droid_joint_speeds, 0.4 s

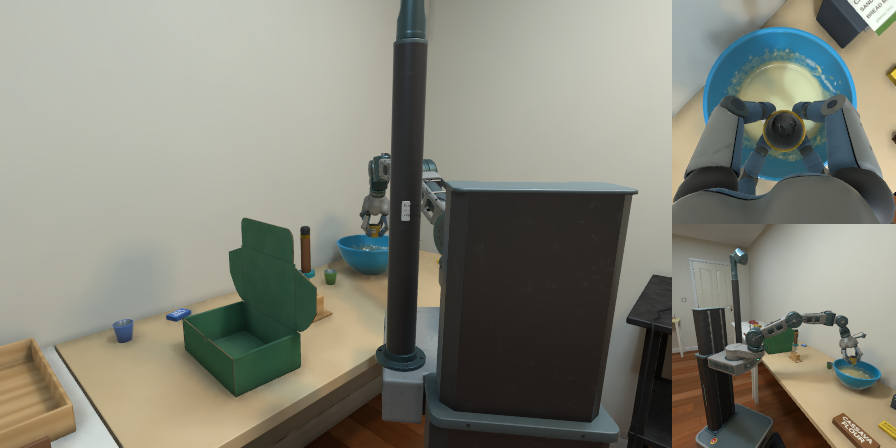R joints -4 -22 57 41 12 60 140, 789 246 175, 39 7 -92, -52 -80 -28, 40, tips 0 -28 158, 29 0 157, 0 31 158, -31 0 157. Torso joints 578. Base. Camera -740 189 504, 97 13 -20, 13 -99 0

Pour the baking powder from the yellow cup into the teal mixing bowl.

[-0.06, 0.11, 0.07, -0.09, -0.03, 0.02, -0.65, 0.85, 0.000, 0.000, 0.000, 0.003, 0.000, 0.001, 0.000, 0.000, 0.000, 0.000, 0.000, 0.000, 0.000, 0.000, 0.000, 0.000]
